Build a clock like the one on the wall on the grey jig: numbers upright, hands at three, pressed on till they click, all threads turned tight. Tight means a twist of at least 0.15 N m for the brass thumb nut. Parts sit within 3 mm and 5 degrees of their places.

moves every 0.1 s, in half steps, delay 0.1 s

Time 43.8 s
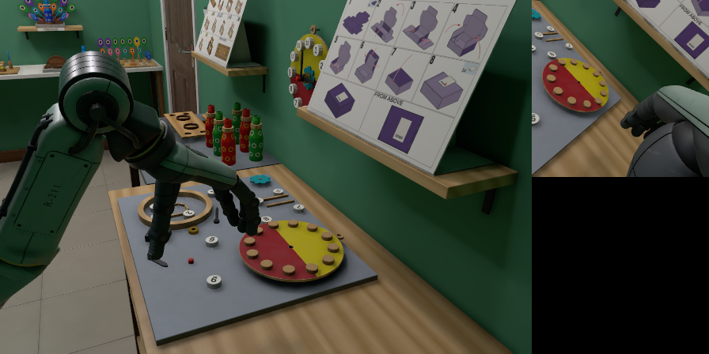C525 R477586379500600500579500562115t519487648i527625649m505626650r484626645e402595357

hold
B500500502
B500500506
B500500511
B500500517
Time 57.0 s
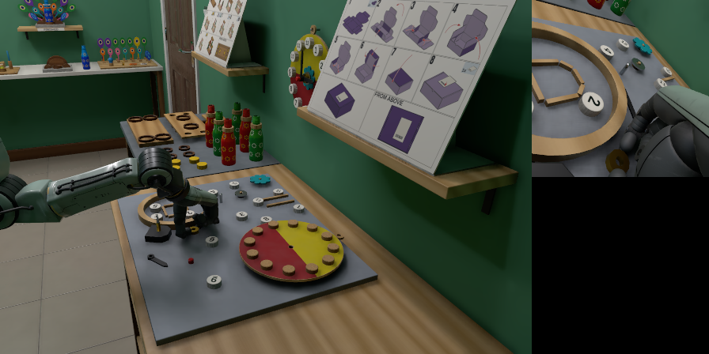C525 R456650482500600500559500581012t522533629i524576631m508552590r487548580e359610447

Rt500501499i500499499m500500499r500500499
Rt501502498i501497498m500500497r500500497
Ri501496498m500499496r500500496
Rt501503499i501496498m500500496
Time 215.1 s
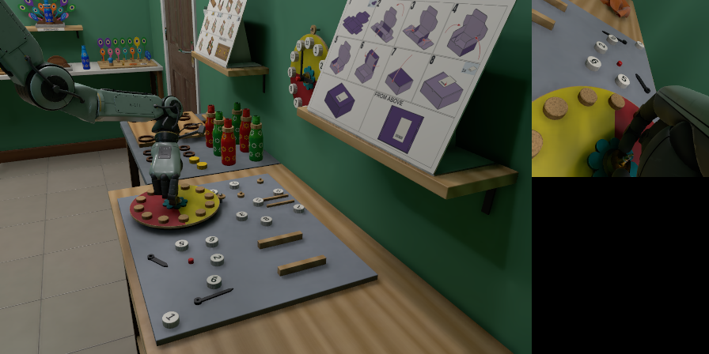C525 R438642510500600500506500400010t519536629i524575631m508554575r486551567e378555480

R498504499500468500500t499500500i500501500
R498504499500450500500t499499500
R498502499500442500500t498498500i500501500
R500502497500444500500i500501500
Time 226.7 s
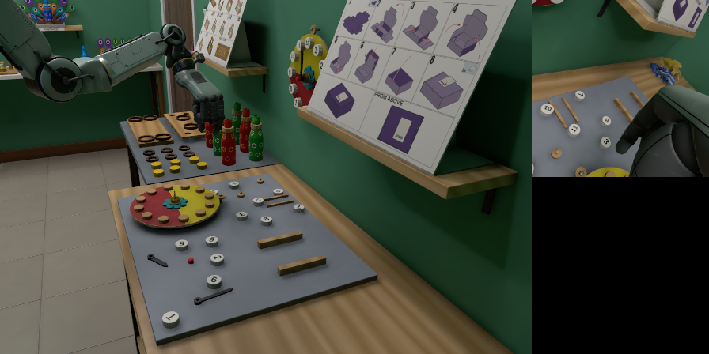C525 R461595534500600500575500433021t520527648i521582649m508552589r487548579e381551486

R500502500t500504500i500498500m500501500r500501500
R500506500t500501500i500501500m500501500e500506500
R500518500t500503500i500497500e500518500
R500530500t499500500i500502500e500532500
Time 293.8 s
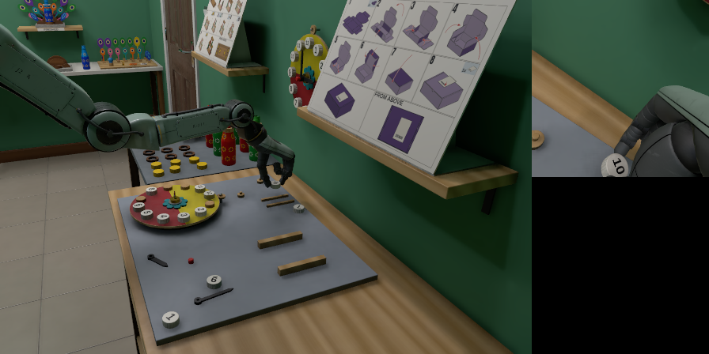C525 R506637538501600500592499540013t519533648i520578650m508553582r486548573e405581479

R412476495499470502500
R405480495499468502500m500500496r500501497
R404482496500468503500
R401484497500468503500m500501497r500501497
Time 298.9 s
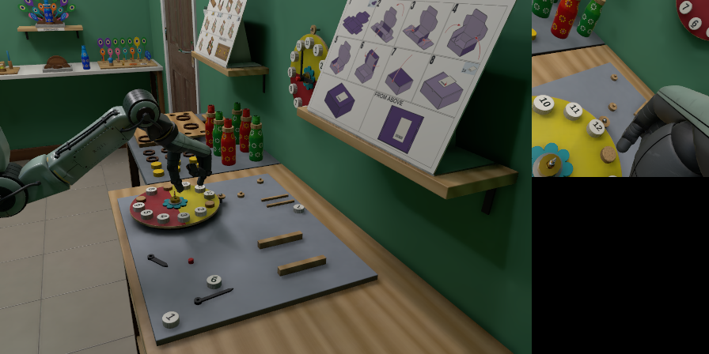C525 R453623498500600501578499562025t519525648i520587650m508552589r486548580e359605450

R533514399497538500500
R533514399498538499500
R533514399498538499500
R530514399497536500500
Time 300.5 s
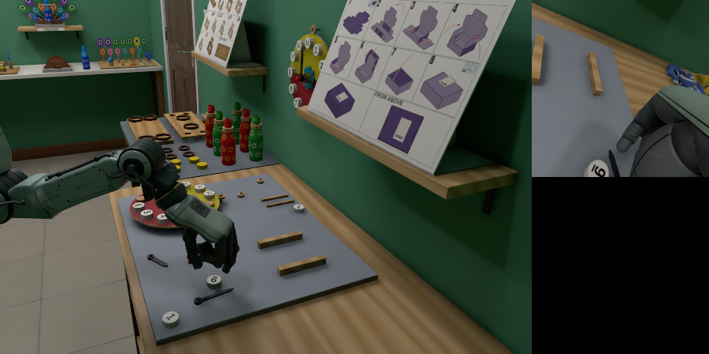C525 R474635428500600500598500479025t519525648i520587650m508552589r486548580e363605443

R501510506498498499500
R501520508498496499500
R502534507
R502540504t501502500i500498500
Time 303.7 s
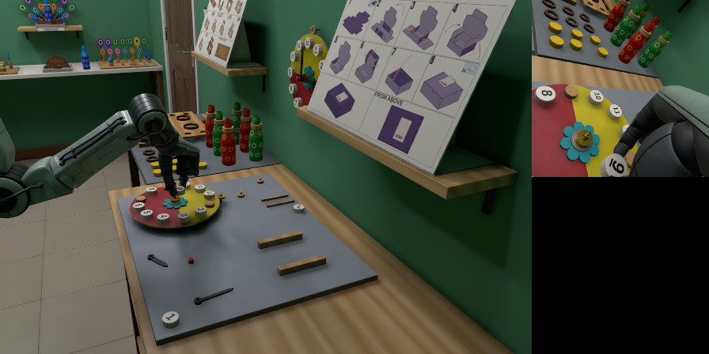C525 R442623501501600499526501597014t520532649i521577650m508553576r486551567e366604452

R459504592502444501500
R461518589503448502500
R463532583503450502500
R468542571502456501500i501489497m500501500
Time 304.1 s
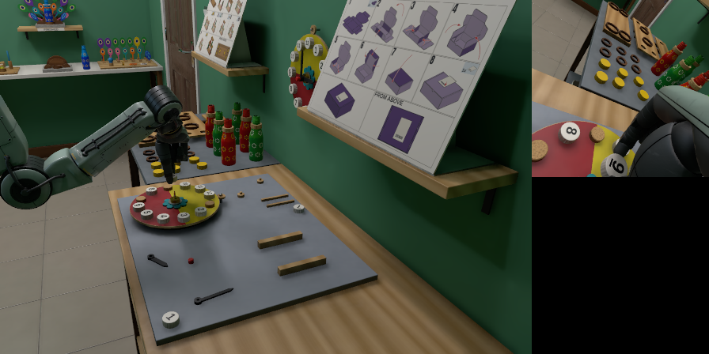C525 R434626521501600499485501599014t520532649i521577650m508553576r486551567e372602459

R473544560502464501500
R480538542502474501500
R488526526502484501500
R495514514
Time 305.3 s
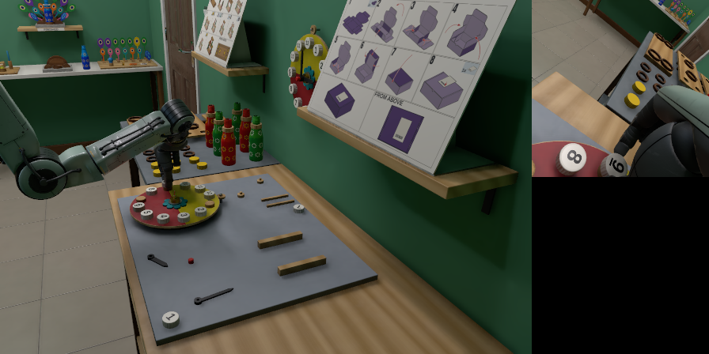C525 R428637533500600500459500591015t520532649i521579650m508553578r486551569e374601463

R500510500
R500504500
hold
Rt500506499m500500501
Rt500504499i500496499
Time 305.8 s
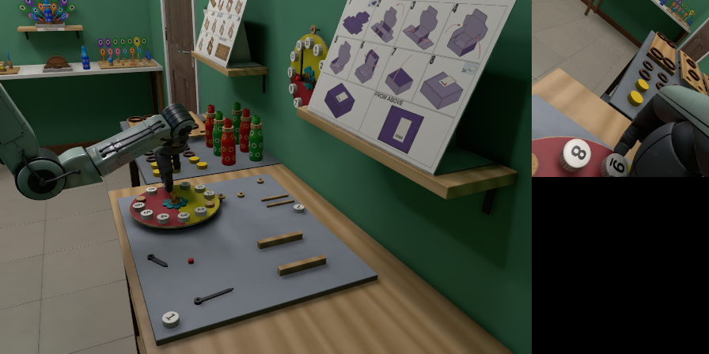C525 R428639533500600500460500591016t520531649i521579650m508553578r486550570e374601463

Rt500501500i500499500
Rt500499500i500501500m500500499
hold
Rt500499500i500501500
Rt500499500i500501500
Rt500497500i499503500
Rt500496500
Rt500498500i499503500m500500502r500499502
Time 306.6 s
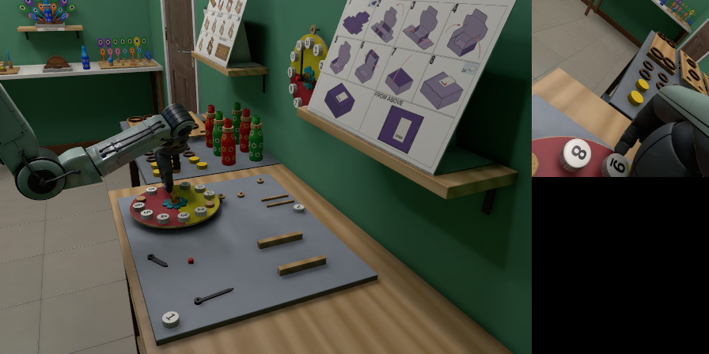C525 R428639533500600500460500591018t520530649i520581650m508553577r486550570e374601463

Ri500502500m500499507r500499505
Rm500500507r500499507
Rm500500504r500499507
R500498500m499500503
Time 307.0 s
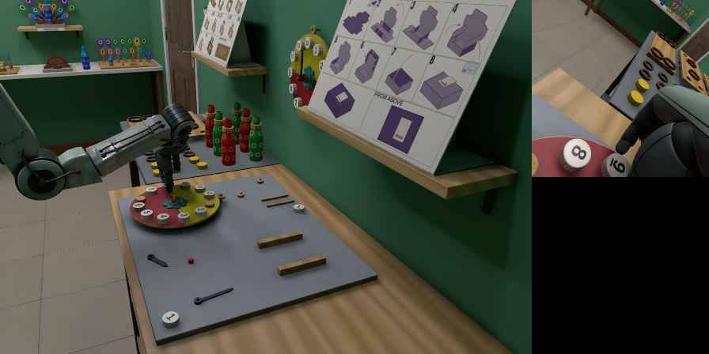C525 R428639533500600500460500591022t520528649i520584650m509552583r486549574e374601463

R500490500m499500503r500500503
R500480500
R500468500m500500503r500500501
R501458496500502500500t500499500i500501500m500500503
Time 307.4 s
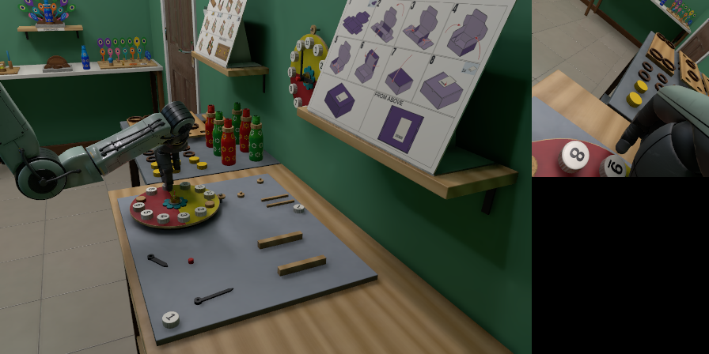C525 R428636533500600500460500591022t520528649i520585650m508552586r486549579e375600463

R506454472500508500500t500498500i500502500
R513454444500516500500
R518460421500520500500m500500501
R522468406499524502500
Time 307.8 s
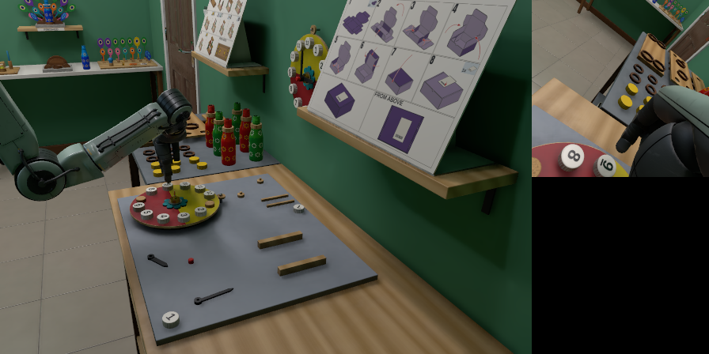C525 R430626525501600501467500595024t520526649i520587650m508552589r487549579e374601459

R524480400499526502500
R524490397497526500500
R524498397497528500500
R524504394497528500500
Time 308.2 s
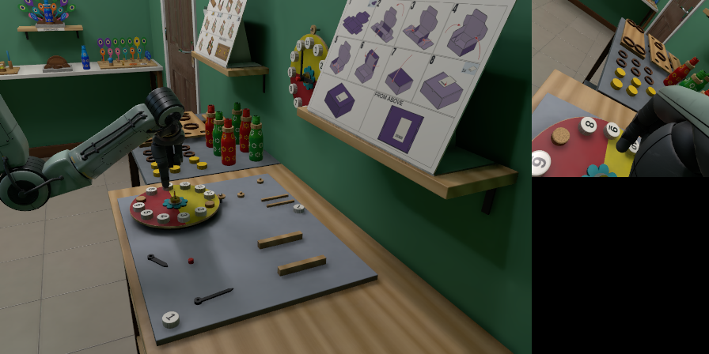C525 R434622506500600501484499599025t520526649i520587650m508552589r487549579e370603453

R524506394497528500500
R524508394497528500500
R525510396498528499500
R525512396498528499500
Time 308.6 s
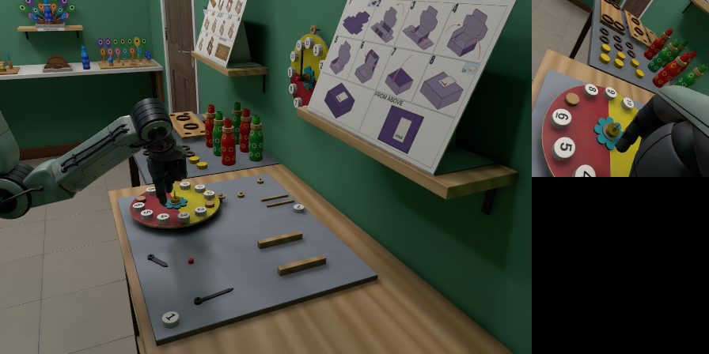C525 R440623480500600501508499600025t520526649i520587650m508552589r487549579e365604446

R525512396497526500500
R525510396497526500500
R525510396497528500500
R525512396497528500500
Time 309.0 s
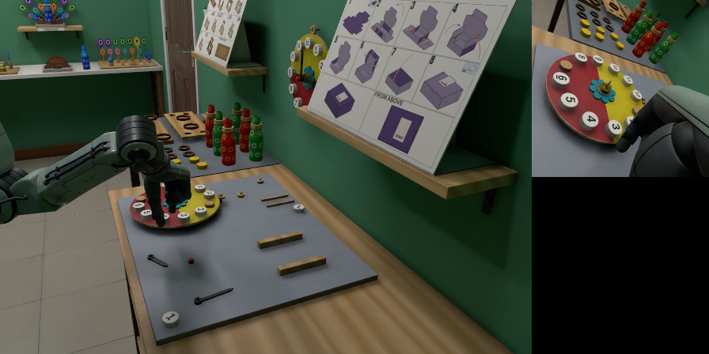C525 R444625460500600501525499597025t520526649i520587650m508552589r487549579e365604443

R525514396497528500500
R525514396497528500500
R525514396498528499500
R525514396498528499500
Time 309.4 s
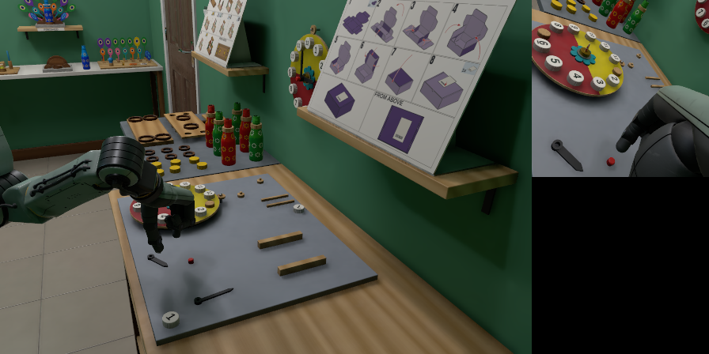C525 R449628437500600501545499589025t520526649i520587650m508552589r487549579e367603438

R525516396497528500500
R524518397497526500500
R522518403497524500500
R521518415497524500500
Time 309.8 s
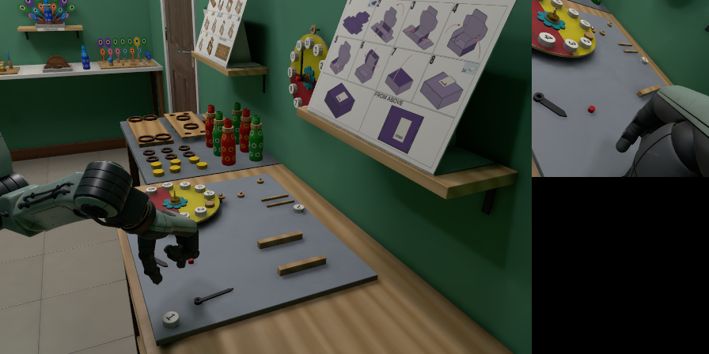C525 R455631415500600501563499578025t520526649i520587650m508552589r487549579e371602431

R516518437498518499500
R509516459497510498500
R505510481
R502502494497502500500
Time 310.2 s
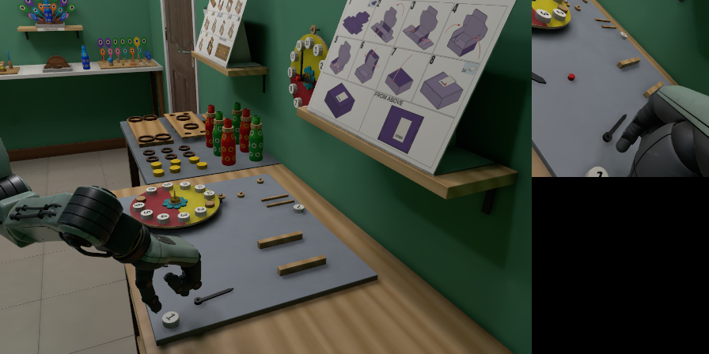C525 R458635401500600501572499569025t520526649i520587650m508552589r487549579e373600426

hold
hold
R496510505
R492522507500498500500
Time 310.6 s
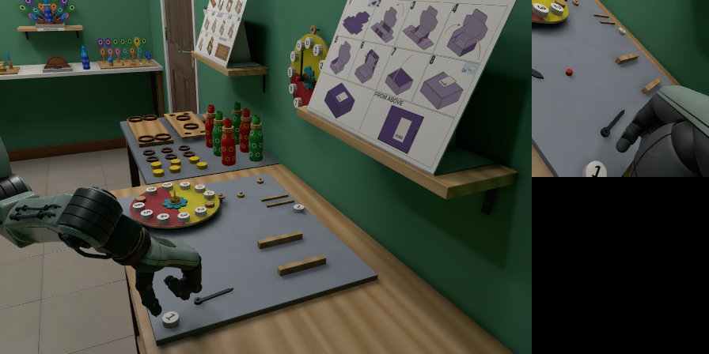C525 R458635400500600500573500569025t520526649i520587650m508552589r487549579e374600426

R494534505
R498540503t500502500i500497500
R498536503t500506500i500494500
R499526502i500494500
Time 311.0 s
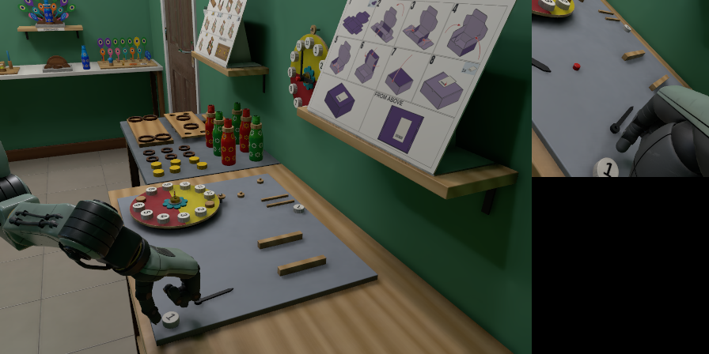C525 R457643401500600500572500569023t520527649i520586650m508552589r487549579e371601428

R500512500t500505500i500493500
Rt500504500i501493500
R500500500t500504500i501493500
Rt500503499i500496499
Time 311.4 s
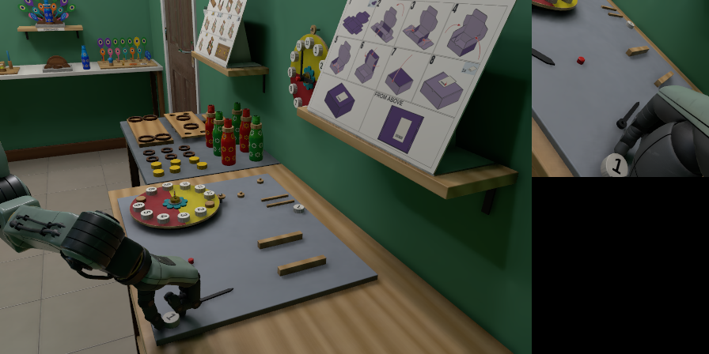C525 R457645401500600500572500569015t520532649i521579651m508552589r487549579e371601428

Rt501508498i501492497m500500497r500500498
Rt501513497i502488496m500500496r500500496
Ri502488496
R500494500t501514497i502488497m500500496r500500496
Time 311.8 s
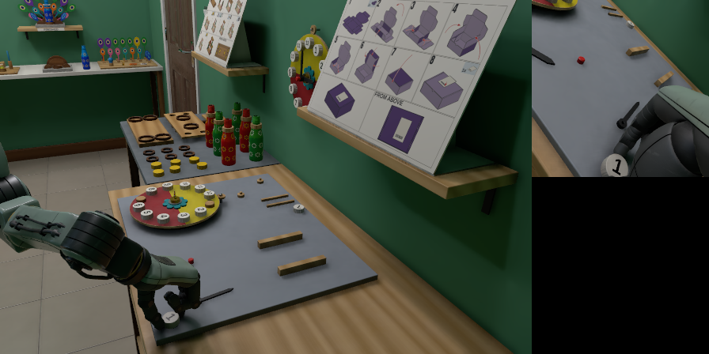C525 R457645401500600500572500569014t520532649i521577650m508552586r487549577e371601428

R500486500i501488497m500500496r500500497
R501476498m500500496r500500497
R499470504m500500496r500501497
R501470531500502500500
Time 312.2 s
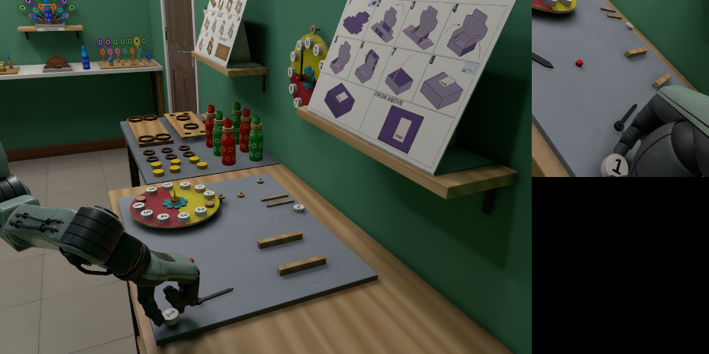C525 R457642401500600500572500569013t520533649i521578650m508552582r487549573e371601428

R503474561500506500500m500500496r500501497
R503478584502510501500
R504482596503510500500m500501497r500501497
R504484599501510498500
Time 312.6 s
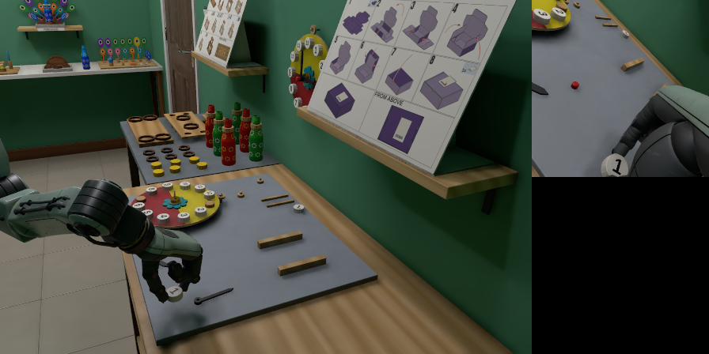C525 R458636413500600500575500566013t520533649i520578650m508552578r486550570e368603433

R505486598500512500500
R507486599500512500500m500501499r500501499
R506488601501510498500
R504490599503510500500
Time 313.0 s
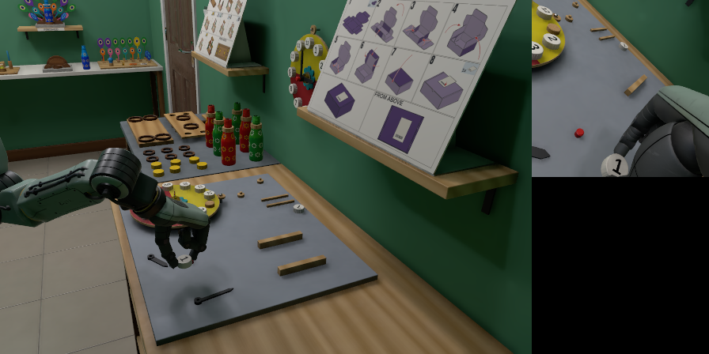C525 R459633437500600499581501558014t520533649i520578650m508554576r486551568e360605442

R505490598503510500500
R507490599501510498500
R506490601501510498500
R506490601501510498500
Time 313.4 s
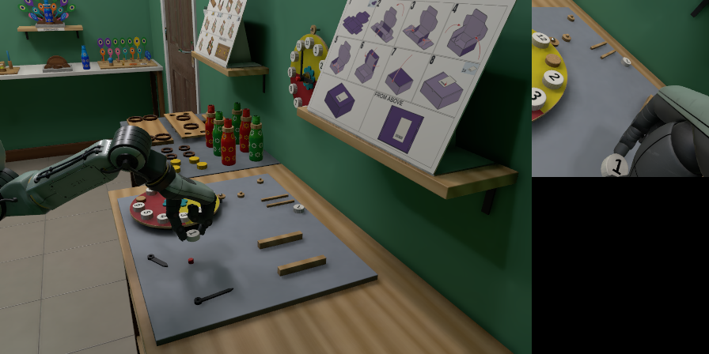C525 R461631459500600499586500552014t520533649i520578650m508554576r486551568e358605446

R504492599501512498500
R504492599503512500500
R507494599503510500500
R507498599501510498500
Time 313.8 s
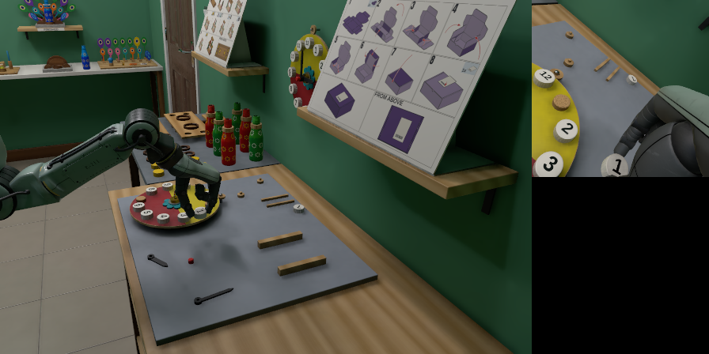C525 R462629481500600500590500544014t520533649i520578650m508554576r486551568e360605449

R505506598500510500500
R504516589501510498500
R504524574501508498500
R502524550
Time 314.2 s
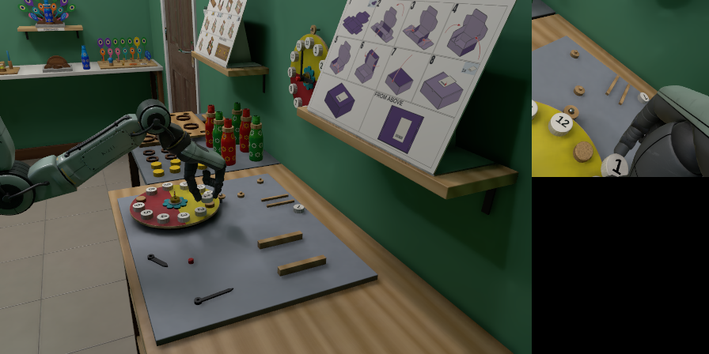C525 R463631502500600499593500537014t520533649i520578650m508554576r486551568e364604454

R501520531503502500500
R499512514
hold
R501500498500500500500
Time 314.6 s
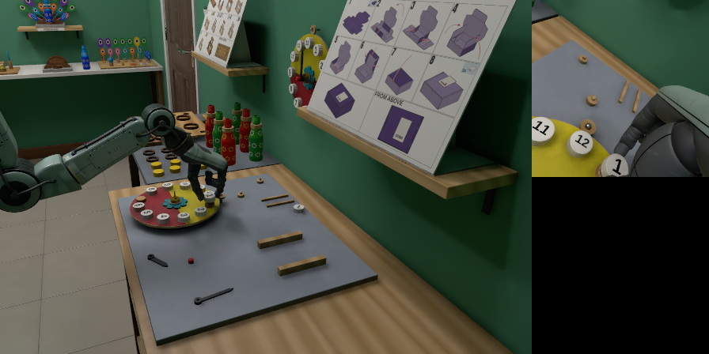C525 R463635508500600500594500535014t520533649i520578650m508554576r486551568e364604455

R501500498
R500502500
R500510500500498500500
R499516502500496500500
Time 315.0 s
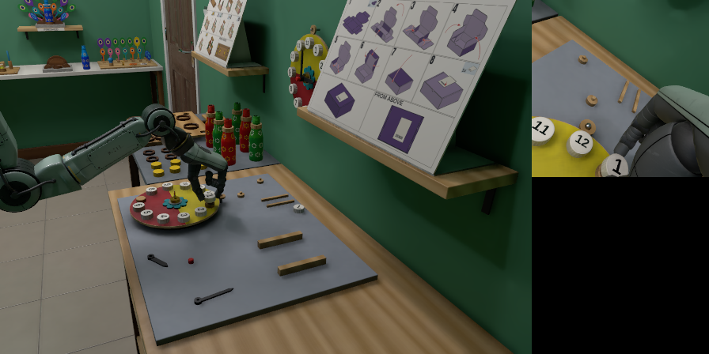C525 R463635508500600500594500535014t520533649i520578650m508554576r486551568e364604455

R499520502500496500500
R500518500
R500512500
R500504500
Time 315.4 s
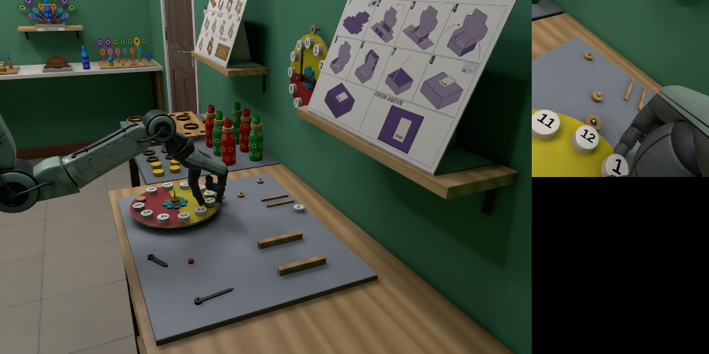C525 R463639508500600500593500538014t520533649i520578650m508554576r486551568e363604454

hold
hold
Rt501507499i501494499
Rt500501500i500499500
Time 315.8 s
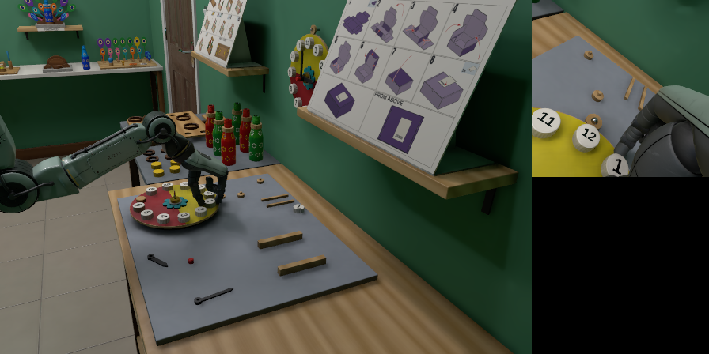C525 R463639508500600500593500538014t520533649i520578650m508554576r486551568e363604454

Rt500499500i500501500
R502500501
Rt500499500i500501500
R500500500t500499500
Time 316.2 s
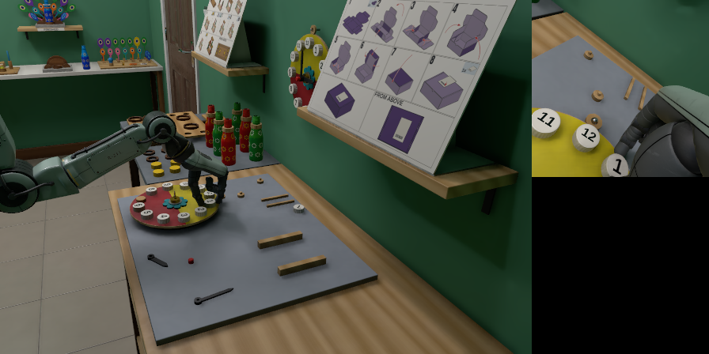C525 R463639508500600500593500538017t520531649i520579650m508554576r486551568e363604454

Rt500496500i499505500m500500501r500500501
Rt500495500m500499506r500498505
Rt500497500m500498509r500499506
Rt500500499m500497507r500499506
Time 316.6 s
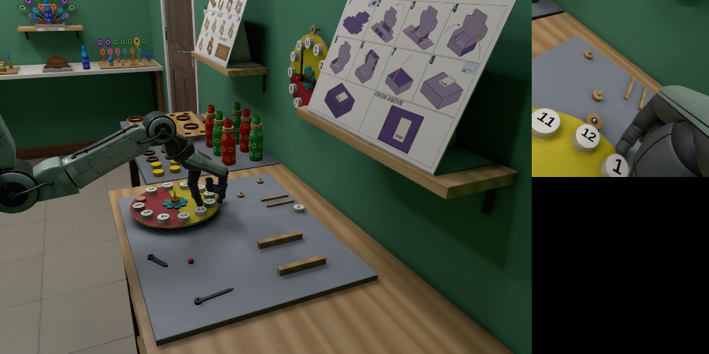C525 R463639508500600500593500538023t519527649i520584650m508553581r487550572e363604454

Rt500501500m500498505r500499507
Rt500501500m500499504
Rm500500503r500499504
hold
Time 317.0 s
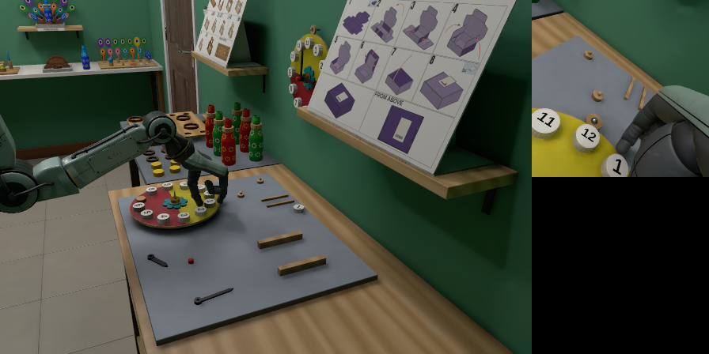C525 R463639508500600500593500538021t519528649i520585650m508551586r487549578e363604454

R500494500m500501502r500500501
R500486500
R500476500
R500464500m500501501
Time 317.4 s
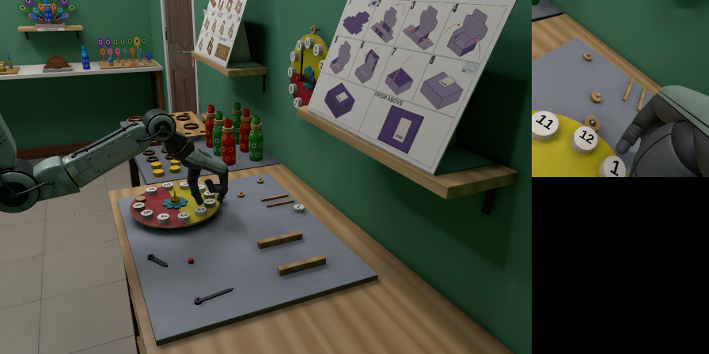C525 R463636508500600500593500537021t520528649i520585650m508551588r487549579e364604455

R516462502500502500500t500498500i500502500
R546468503499506502500
R573478504499512502500
R592488505500514500500
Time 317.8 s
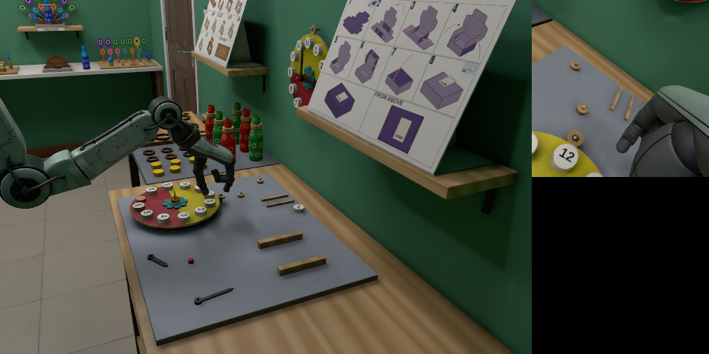C525 R472629509500600500594500533024t519526649i520587650m508552589r487549579e373602459

R599494506500514500500
R599498506501514498500
R599502506500516497500
R600506504500516497500
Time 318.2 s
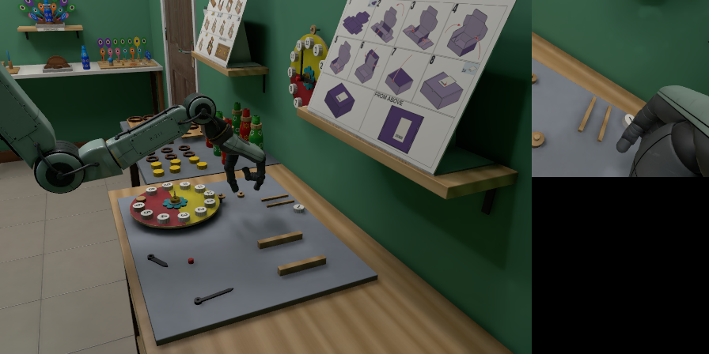C525 R491629510499600500597501524025t519526649i520587650m508552589r487549579e386596464

R599508506500514497500
R594512507501514498500
R588514505500514497500
R579514503500512497500
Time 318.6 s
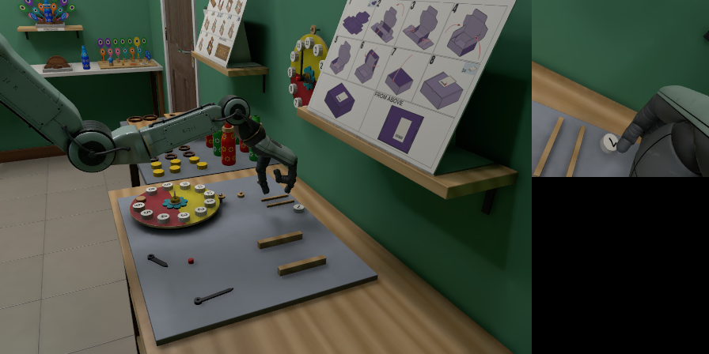C525 R515632511499600500599501512025t519526649i520587650m508552589r487549579e407583470

R568516504500510497500
R549516502500508497500
R529516502
R512510501501502498500
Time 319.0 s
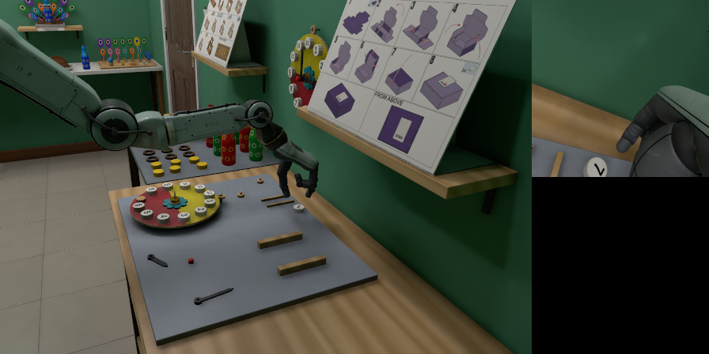C525 R526635511499600499600501506025t519526649i520587650m508552589r487549579e417573473

hold
hold
R498510506500500497500
R498522509
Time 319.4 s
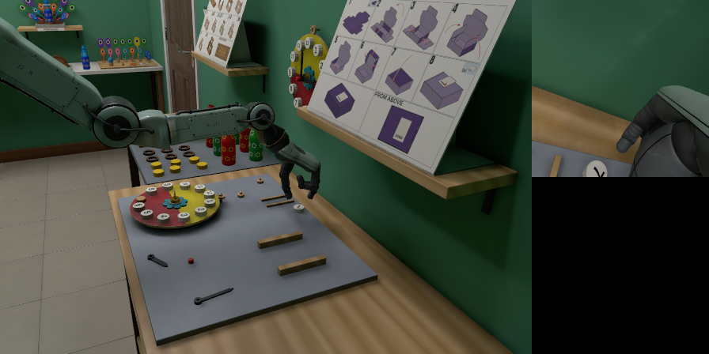C525 R527636512500600500600500506025t519526649i520587650m508552589r487549579e417573474

R498534509
R501540506501502498500t500503500i500496500
R499534502t500506500i500493500
R500524500t500506500i501493500
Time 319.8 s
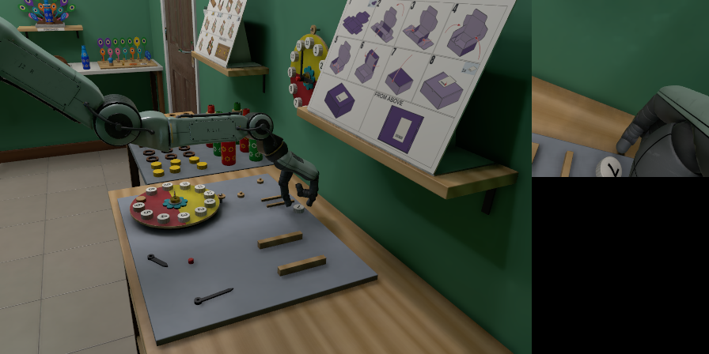C525 R526644513501600500600499505021t519528649i520584651m508552589r487549579e417572475

R500512500t500506500i501493500
Rt500505500i501493500
Rt500501499i500497499
Rt501505498i501493498m500500499r500500499
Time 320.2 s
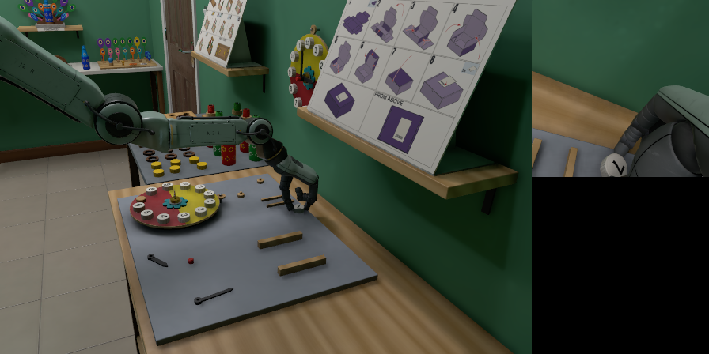C525 R526645513501600500600499505015t519532649i520579651m508552589r487549579e418572475

Rt501511497i502489497m500500496r500500496
Rt501514497i502488497
R498498499500498500500m500500496r500500496
R487492500500494500500i501488496m500500496r500500497
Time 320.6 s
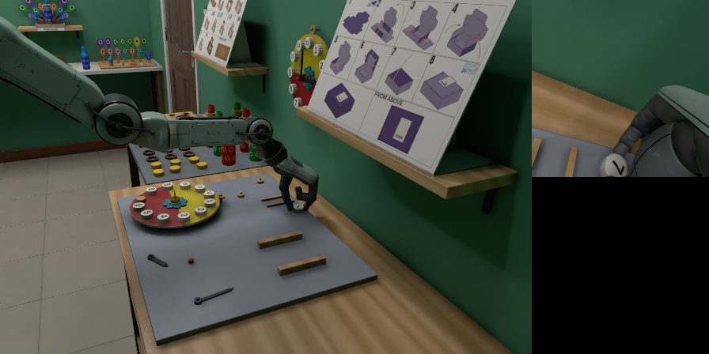C525 R526645513501600500600499505014t520532648i521578650m508552586r487549576e418572475

R474484500500488500500t501513497m500500496r500500497
R459476501500478500500m500500496r500501497
R447472500500472500500
R437472499499468502500i502488497m500500496r500501497
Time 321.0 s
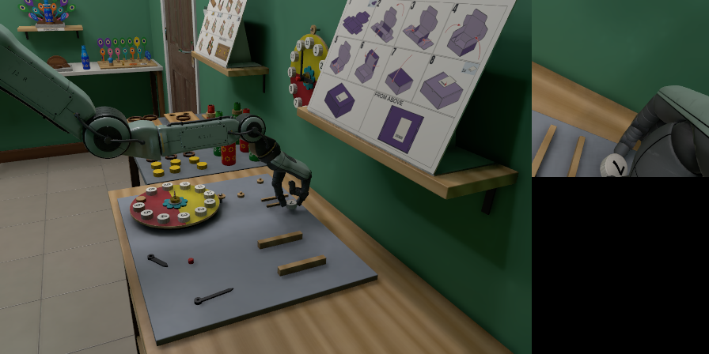C525 R520641513501600500598499517014t520532649i521577650m508553581r487549572e412579472

R429476500499464502500
R419478500500458503500m500500497r500501497
R409478500500452503500m500501498
R402476500500448500500
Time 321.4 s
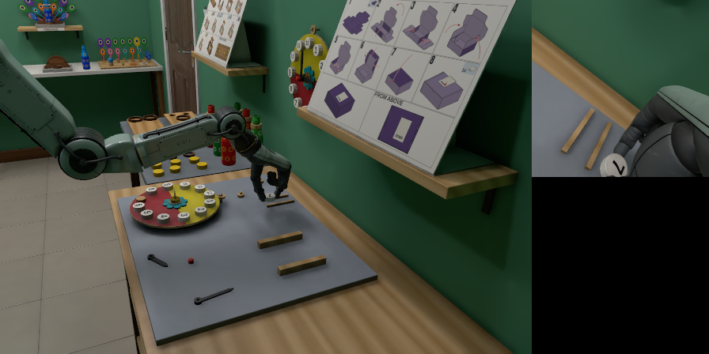C525 R503636513501600500589499545014t520533648i521578650m509553577r486551569e399589466

R396478500499446502500
R396480500500446503500
R398480502499446504500
R398480502499446504500
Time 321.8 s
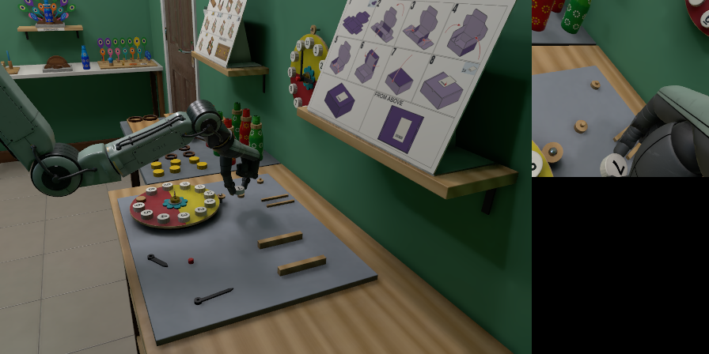C525 R478630513502600500561499579014t520533648i521578650m509554576r486551568e384598459

R396480500499446504500
R396480500500446503500
R396480500500446503500
R396482500499444504500
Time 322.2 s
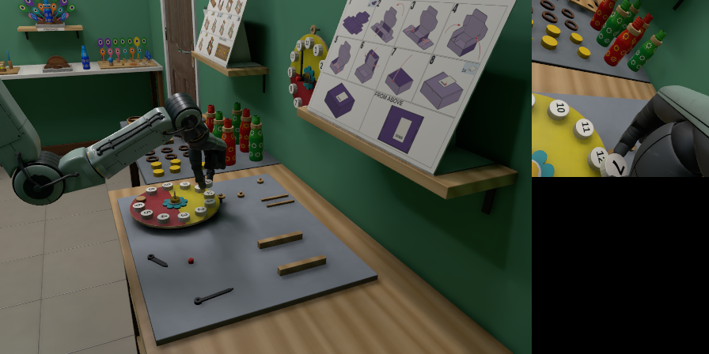C525 R458626513503600500529499596014t520533648i521578650m509554576r486551568e378600457

R396490500499444504500
R396500500499446504500
R398516502499448504500
R403532501498448503500
